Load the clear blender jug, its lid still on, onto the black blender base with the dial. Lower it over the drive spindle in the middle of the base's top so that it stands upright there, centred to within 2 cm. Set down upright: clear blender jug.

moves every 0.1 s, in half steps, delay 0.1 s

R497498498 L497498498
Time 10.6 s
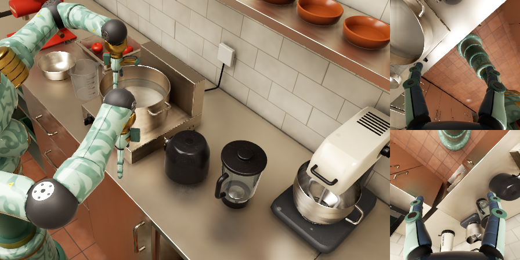C544 R473684408500600500503500600084t500451596i500549597e452649349 L458686484500600500497500400083t500550596i500451597e407653520

R497502498 L497500498
R497508498e503520502 L497508498e506512499
R498518496e503538502 L498518496e506526499
R498528496e505546503 L498526496e506536499
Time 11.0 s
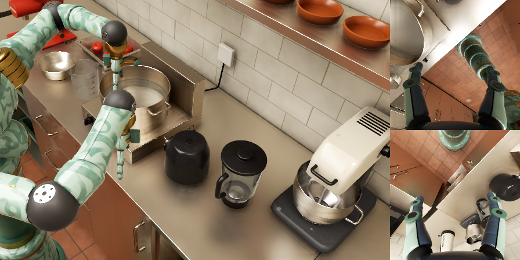C544 R473686407500600500503500600084t500450596i500549597e452653349 L458688484500600500497500400083t500550596i500451597e407656520

R497534498e504552505 L497534498e506544499
R497542498e504558505 L497542498e504550500
R497550498e503564502 L497550498e506554499
R497556498e503566502 L498556496e504554500
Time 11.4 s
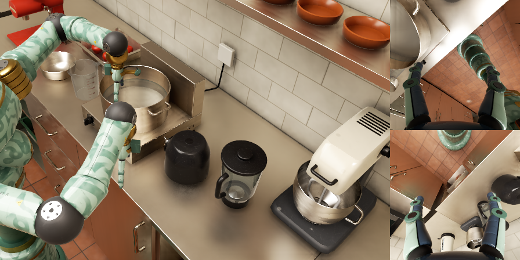C544 R473696408500600500503500600084t500450596i500549597e453666349 L458698484500600500497500400083t500550596i500451597e407667520

R497550498e503560502 L498548496e504550500
R498544496e503554502 L497544498e504548500
R497542498e503552502 L497542498e504548500
R497542498e503552502 L498542499e506548499
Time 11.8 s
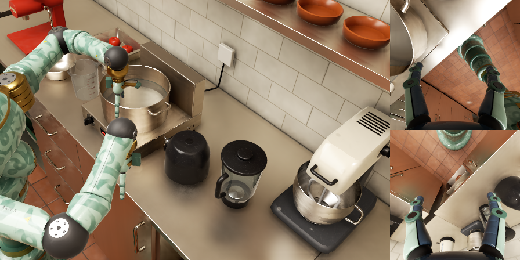C544 R473707407500600500503500600084t500450596i500549597e453678349 L458709484500600500497500400083t500550596i500451597e407678520

R498546496e503554502 L498544499e506548499
R499546497e503554502 L497544498e506548499
R498544499e503552502 L497544498e506548499
R497542498e503552502 L497542498e506548499
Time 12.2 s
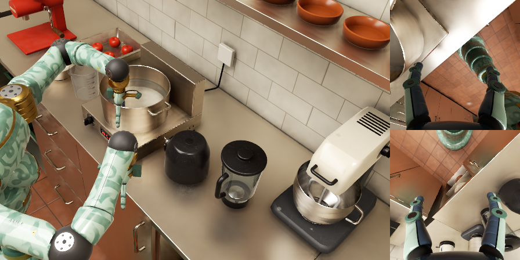C544 R474717407500600500503500600084t500450596i500549597e454690349 L458719484500600500497500400083t500550596i500451597e408688520

R497542498e503552502 L497542498e506548499
R497542498e503552502 L497542498e506548499
R497544498e503554502 L498544496e506548499
R497542498e503552502 L498542496e506548499
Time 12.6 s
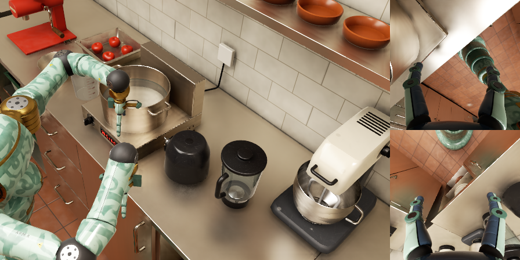C544 R473727407500600500503500600084t500450596i500549597e455702350 L458729484500600500497500400083t500550596i500451597e408699521

R497542498e503550502 L498540499e506546499
R497542498e503548502 L498540499e504544500
R498536499e505546503 L497536498e506542499
R498538499e505548503 L497538498e506546499
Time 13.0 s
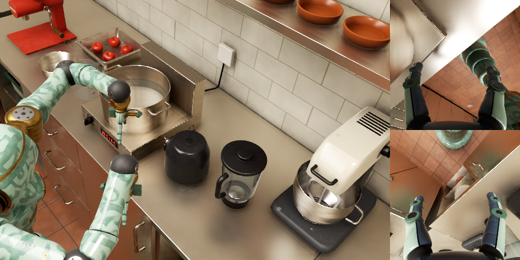C544 R473736407500600500503500600084t500450596i500549597e456712350 L458738484500600500497500400083t500550596i500451597e408709521

R497542498e505552503 L497542498e506548499
R498540496e505552503 L498540496e507548500
R498530496e505546503 L498530496e510548499
R497520498e504534505 L497520498e507536500
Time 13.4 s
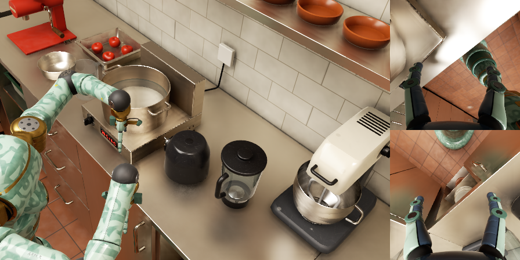C544 R473744407500600500503500600084t500450596i500549597e457723350 L458747484500600500497500400083t500550596i500451597e409719521

R497512498e502522504 L498512499e506520499
Re501510503
L497500498
hold
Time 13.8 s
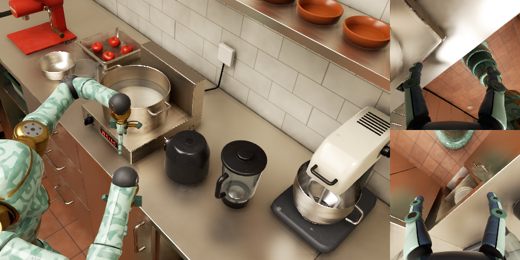C544 R473746407500600500503500600084t500450596i500549597e457726351 L458748484500600500497500400083t500550596i500451597e409721521

hold
hold
E500488
E500462
E500429
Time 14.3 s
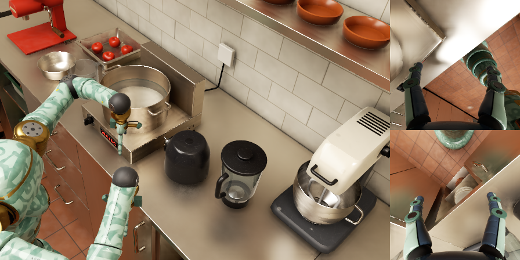C544 R473746407500600500503500600084t500450596i500549597e457726351 L458748484500600500497500400083t500550596i500451597e409721521

E500403
E500392
E500402
E500431
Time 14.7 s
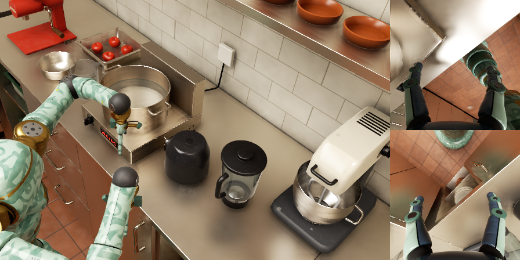C544 R473746407500600500503500600084t500450596i500549597e457726351 L458748484500600500497500400083t500550596i500451597e409721521

hold
hold
hold
hold
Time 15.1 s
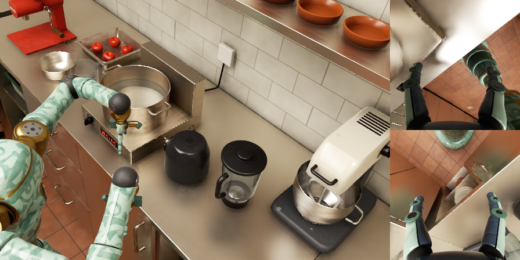C544 R473746407500600500503500600084t500450596i500549597e457726351 L458748484500600500497500400083t500550596i500451597e409721521

hold
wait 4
Re501500498 Le503492499
hold
R497498498e501500498 Le500490500
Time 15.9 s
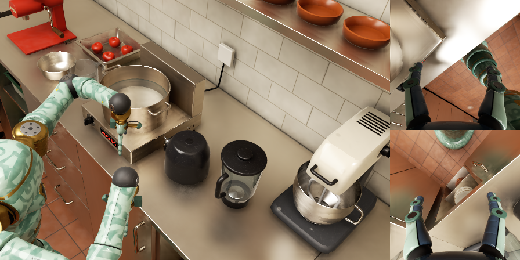C544 R473746407500600500503500600084t500450596i500549597e457726351 L458748484500600500497500400083t500550596i500451597e409720521

Re501502503
Re502502501 Le500490500
hold
hold
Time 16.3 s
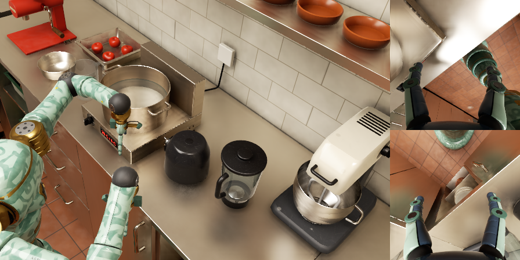C544 R473746407500600500503500600084t500450596i500549597e457726351 L458748484500600500497500400083t500550596i500451597e408718521

Re501500498 Le501490498
hold
Re501500498 Le501486498
hold
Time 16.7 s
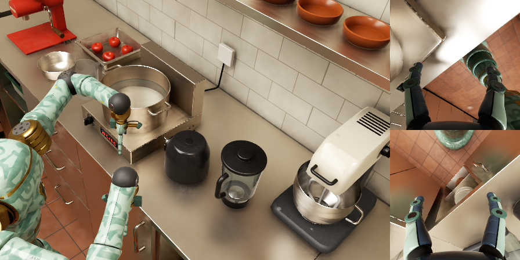C544 R473746407500600500503500600084t500450596i500549597e457726351 L458749484500600500497500400083t500550596i500451597e408717521

Re501500498 Le501486498
hold
Re502500501 Le499482497
hold
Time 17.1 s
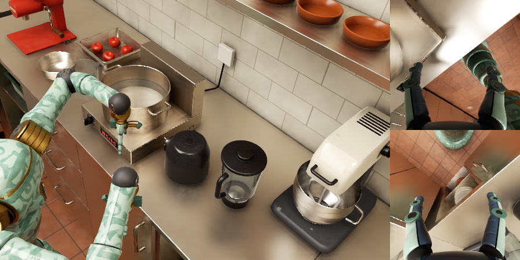C544 R473746407500600500503500600084t500450596i500549597e457725351 L458749484500600500497500400083t500550596i500451597e407714521

Le500478496
hold
hold
hold
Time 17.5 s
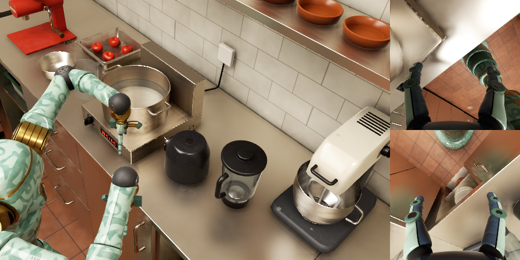C544 R473746407500600500503500600084t500450596i500549597e457725351 L458748484500600500497500400083t500550596i500451597e407712521

hold
L514496485492486495500t500494500i500508500
L534492470480470490500t500488500i500512500e522484493
L549490458470456490500t500488500i500511500e530486491
L557492453463446490500t500490500i500510500e533492490
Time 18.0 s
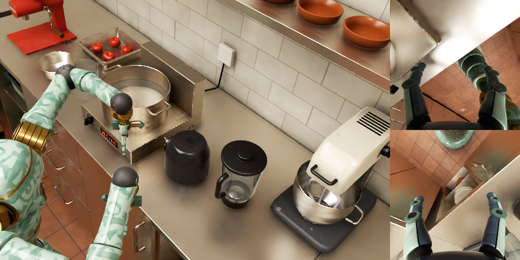C544 R473746407500600500503500600084t500450596i500549597e457725351 L464748480505599490512490401071t500541597i500460597e410710519

L558492452459440493500t500493500i500511500e532502492
L554492454459438497500t500495500i500511500e532508492
L550492456458438502500t500495500i500511500
L551492459456438505500t500495500i500511500
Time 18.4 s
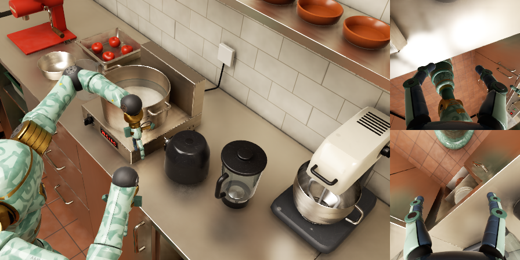C544 R473746407500600500503500600084t500450596i500549597e457725351 L477746469518592466552462424050t500533597i500471597e416710518

L548492462454438508500t500493500i500512500
L546492466455440511500t500493500i500512500
L546492470452440514500t500492500i500506500
L543492473450440518500t500488500i500505500
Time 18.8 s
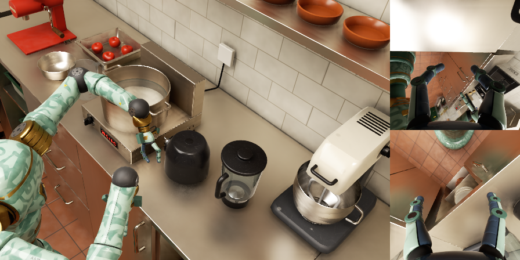C544 R473746407500600500503500600084t500450596i500549597e457725351 L488745461532579448581449472030t500525597i500484597e420710516

L542492475449442519500t500496499i500506498
L541492477448444521500t500488496i500520491
L541494481447446523500t500496499i500505498e522494488
L539496485448446526500t500487496i500514493
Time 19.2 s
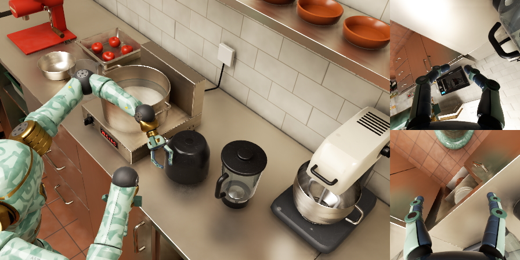C544 R473746407500600500503500600084t500450596i500549597e457725351 L498743456546562437588463529008t500514595i500495594e424710515

L538494489444448528500t500500502i500490504
L536494488441450528500
L536498492443450530500
L535498494442452531500
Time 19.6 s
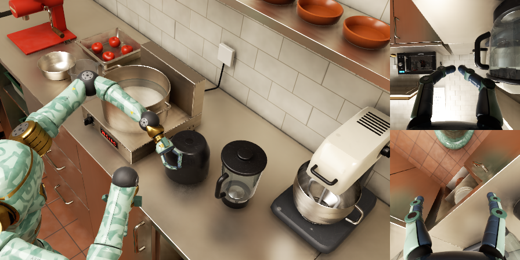C544 R473746407500600500503500600084t500450596i500549597e457725351 L508742454560546435572503569009t500512596i500491596e428710512

L532498495439452532500t500501500
L531500496439454532500
L531502496437454531500
L530504498436454532500
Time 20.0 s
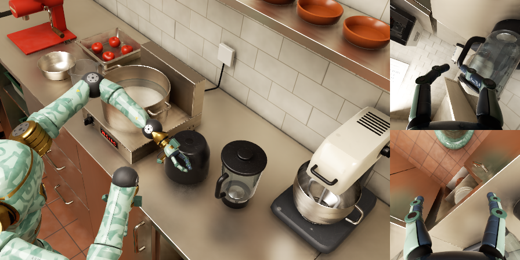C544 R473746407500600500503500600084t500450596i500549597e457725351 L516742454573533441538553576014t500513596i500488597e432710510

L527504499435456534500
L523504498436458532500
L520506499440458530500
L518506498447462527500
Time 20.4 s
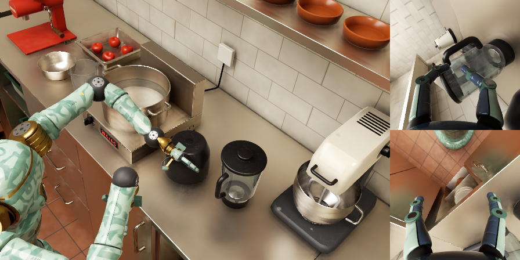C544 R473746407500600500503500600084t500450596i500549597e457725351 L523744454584527453498589546014t500513596i500488597e437711507

L514506497459470523500
L508504495470478516500
L502500497485488509500
L498498499496496502500
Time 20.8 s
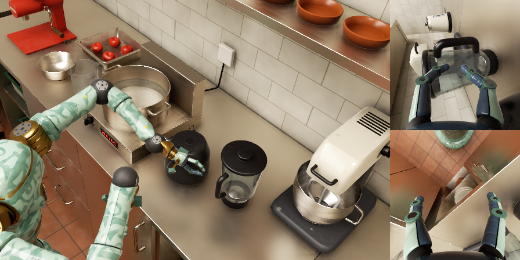C544 R473746407500600500503500600084t500450596i500549597e457725351 L526745454588528463476596517014t500513596i500488597e439711505

hold
hold
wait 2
L496496495
hold
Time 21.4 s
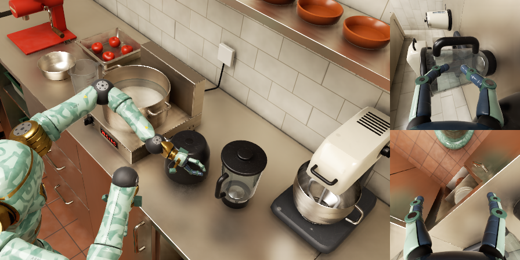C544 R473746407500600500503500600084t500450596i500549597e457725351 L526745454589529464476596516014t500513596i500488597e439711505

L495496497
hold
hold
hold
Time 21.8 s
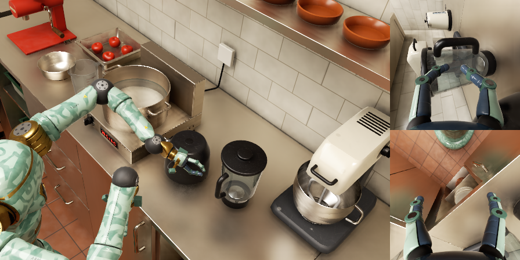C544 R473746407500600500503500600084t500450596i500549597e457725351 L525745454589529464476596516014t500513596i500488597e439711505

L510502495t500495500i500505500
L525508490500502500500
L538518486500506500500t500495500
L545522482498508499500t500495500i500505500
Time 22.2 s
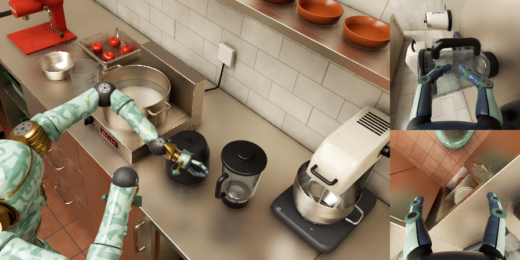C544 R473746407500600500503500600084t500450596i500549597e457725351 L531747452588529462476596516006t500509596i500492597e443714501

L549520479498508499500t500495500i500505500
L550516478501508498500t500495500i500505500
L551514476501508498500
L550514475500508500500t500492496i500512494
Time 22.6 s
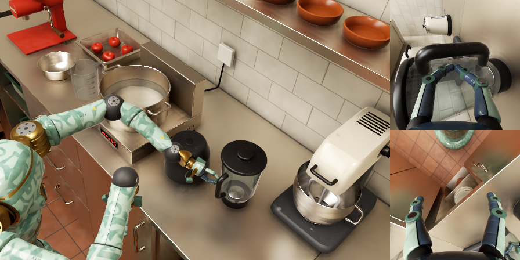C544 R473746407500600500503500600084t500450596i500549597e457725351 L543752448585528456478596517000t500504597i500495597e451721493

L542512475500506500500t500482489i500525482
L533508479500504500500t500480487i500528479
L523506484t500489494i500517490
L515504488501502498500t500495497i500510495
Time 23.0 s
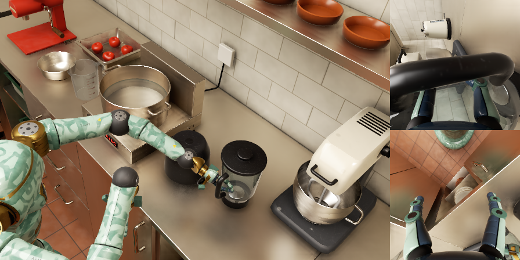C544 R473746407500600500503500600084t500450596i500549597e457725351 L551755443584528453478596518000t500502596i500496597e456727483

L508498491506502494500t500499498i500505497
L502496494511504490500t500505499i500498499
L503492495516506486500t500519500i500482500
L504492493518506483500i500482501
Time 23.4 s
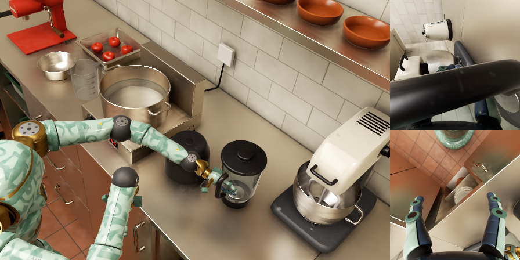C544 R473746407500600500503500600084t500450596i500549597e457725351 L553754442584526452485595526004t500508596i500494596e457729480

L505492492518506483500
L505490492520506484500t500505500i500493500
L505490492520506484500
L504488493517504485500
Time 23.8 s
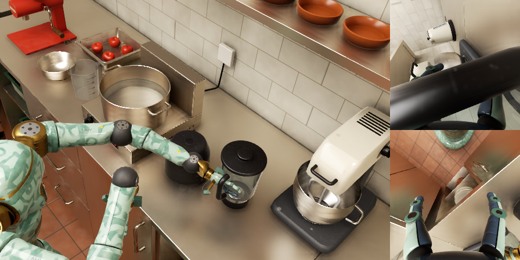C544 R473746407500600500503500600084t500450596i500549597e457725351 L555753440585522452498592540031t500522596i500480597e458732477

L502486494515504488500t500499500
L500482496514504490500i500499500
L498478496510502492500t500498501
L495476497i500499500
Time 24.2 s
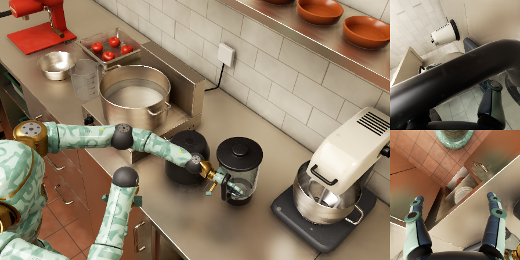C544 R473746407500600500503500600084t500450596i500549597e457725351 L557751439585520451506589546028t500520596i500480597e458732475

L494472498
L494470498
L494472498t500501499
L494480498t500502499
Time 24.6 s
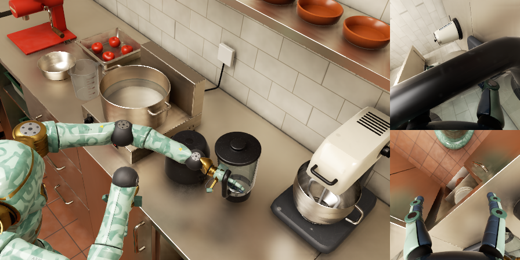C544 R473746407500600500503500600084t500450596i500549597e457725351 L557746439585519451506589546026t500518597i500481597e458728476

L496486500
Lt500503500
Lt500503500i500497499
L494496498
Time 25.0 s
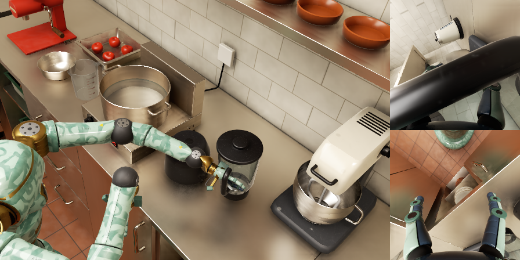C544 R473746407500600500503500600084t500450596i500549597e457725351 L557745439585519451506589546027t500519596i500481597e459728476

Lt500503500
L494492498t500504500i500496500
L494476498
L493456500504502500500
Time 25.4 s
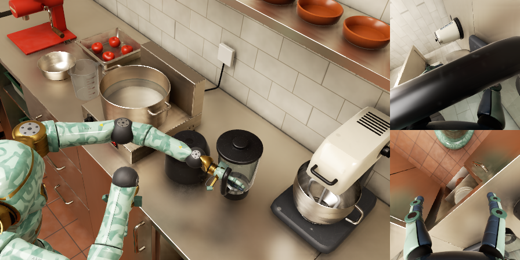C544 R473746407500600500503500600084t500450596i500549597e457725351 L557743439585519451506589545028t500520596i500481596e458726477

L491432499506506502500i500496500
L489414498506506502500
L491402499506506502500
L488398500506506502500
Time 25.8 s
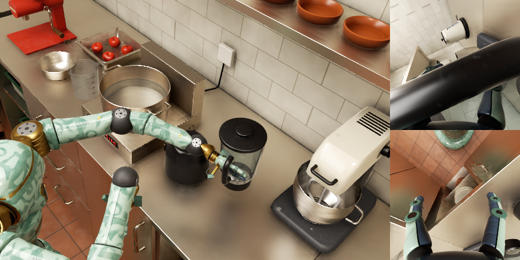C544 R473746407500600500503500600084t500450596i500549597e457725351 L556726440583520448508589545030t500521596i500480596e458714478

L477398506506506502500i500496501
L463406517506508502500
L442430534504508500500
L422460547504506500500i500498500e447468578
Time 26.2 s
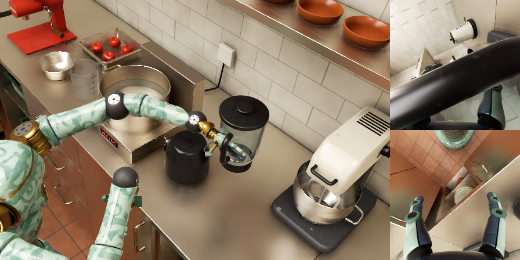C544 R473746407500600500503500600084t500450596i500549597e457725351 L549708443580521443509589545032t500521596i500478597e452701484

L410486554506506502500i500499500
L409498553506508502500
L411504552504508500500t500500499i500501499
L412504550504506500500t500494499i500509498
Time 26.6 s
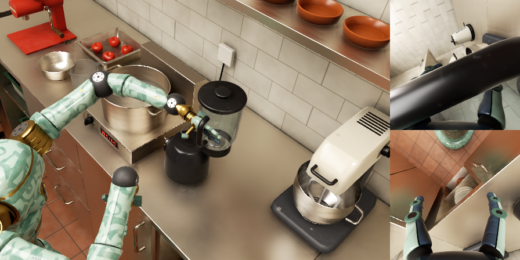C544 R473746407500600500503500600084t500450596i500549597e457725351 L530707456577521440510589545032t500521596i500479597e436700503

L420504546506506499500t500491498i500514496
R497498498 L433504537507506500500i500511497
L451510528t500498500i500503499
L464516519t500503501i500496501
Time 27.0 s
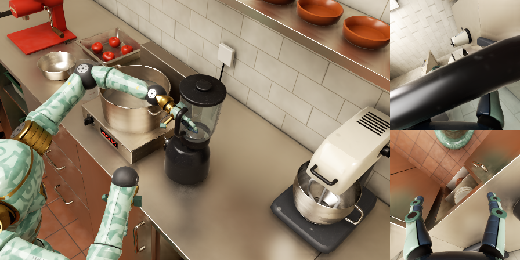C544 R473746407500600500503500600084t500450596i500549597e457725351 L516710465575522437511589545010t500513594i500491594e424703513

L479520510t500504501i500493502
L492520502t500504501i500493502
L497516498t500504501
L497510498i500495501
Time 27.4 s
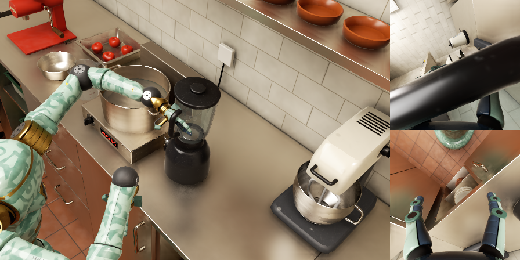C544 R473746407500600500503500600084t500450596i500549597e457725351 L514715467575522437512589545018t500515596i500486596e421706515

Li500496501
Lt500503500
Li500497500
hold
L497498498500500500500t500495499i500506499
L498498499493498503500t500486496i500520493
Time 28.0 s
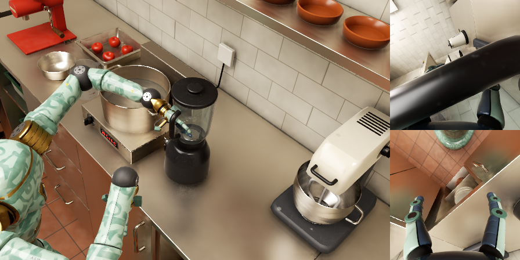C544 R473746407500600500503500600084t500450596i500549597e457725351 L513715467575522438511588545023t500517596i500483596e421707515

L498498499485498505500t500476489i500531482
L497500498477498506500t500474484i500533474
L497500498473496509500t500507503i500490505
L497498498471496508500t500508504
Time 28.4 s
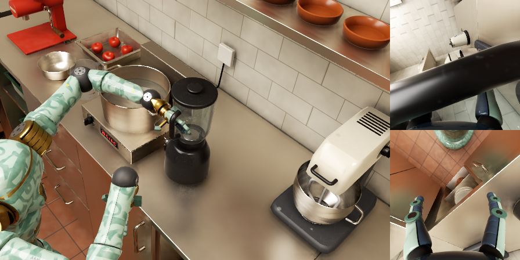C544 R473746407500600500503500600084t500450596i500549597e457725351 L514716467575517436507594533000t500504592i500499590e421709516

L497496498470496506500
L497496498471496508500
L497498498477498506500t500497501i500502501
L493498500486500503500t500493497i500510496
